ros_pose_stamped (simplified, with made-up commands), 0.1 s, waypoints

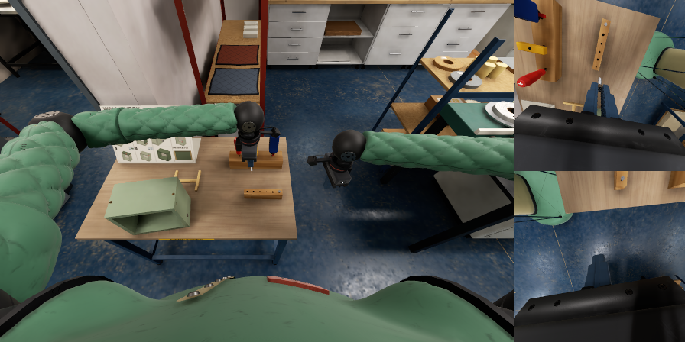R 508 -258 242, 0 0 -100, 99 14 0, 0. L 581 20 282, 0 0 -100, -100 2 0, 8. Base. Head 0 54. Camera 137 -4 859, 57 0 -82, 0 -100 0
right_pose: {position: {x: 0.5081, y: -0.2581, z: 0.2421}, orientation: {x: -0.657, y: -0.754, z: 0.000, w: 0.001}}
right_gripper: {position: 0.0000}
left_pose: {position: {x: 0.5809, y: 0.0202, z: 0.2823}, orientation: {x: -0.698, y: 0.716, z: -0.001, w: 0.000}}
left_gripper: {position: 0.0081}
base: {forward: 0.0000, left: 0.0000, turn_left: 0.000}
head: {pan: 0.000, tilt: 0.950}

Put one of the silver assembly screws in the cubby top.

right_pose: {position: {x: 0.5080, y: -0.2574, z: 0.2425}, orientation: {x: -0.657, y: -0.753, z: -0.002, w: 0.004}}
right_gripper: {position: 0.0004}
left_pose: {position: {x: 0.5713, y: 0.0589, z: 0.3090}, orientation: {x: -0.702, y: 0.712, z: -0.001, w: 0.001}}
left_gripper: {position: 0.0000}
base: {forward: 0.0000, left: -0.0002, turn_left: 0.000}
head: {pan: -0.003, tilt: 0.947}
